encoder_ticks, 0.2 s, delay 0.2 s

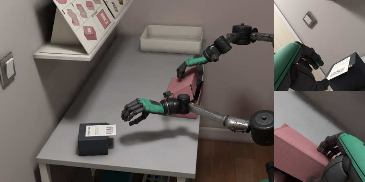R joints 97 33 -78 112 42 -91 77, 569 -41 927, 16 -1 -99, 98 -7 16, 64, tips 15 6 125, 21 85 125, 4 86 125, -12 84 122, -27 82 109. L joints 77 43 -71 81 -18 -60 91, 777 316 917, 71 34 -62, -56 -26 -78, 30, tips 15 -25 124, 21 -69 125, 4 -69 125, -12 -70 121, -28 -72 109. Torso joints 162. Base. Camera 498 1596 1706, 17 -88 -45, -98 -18 -2
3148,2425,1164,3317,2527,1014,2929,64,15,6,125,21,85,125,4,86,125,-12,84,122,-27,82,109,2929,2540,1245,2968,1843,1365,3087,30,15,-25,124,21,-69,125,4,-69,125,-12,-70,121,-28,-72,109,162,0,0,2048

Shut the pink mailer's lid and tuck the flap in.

3124,2449,1096,3394,2372,1031,3015,47,15,12,125,21,81,125,4,84,125,-12,83,122,-27,82,109,2928,2537,1245,2964,1841,1368,3089,29,15,-25,124,21,-69,125,4,-69,125,-12,-69,121,-28,-71,109,162,0,0,2048
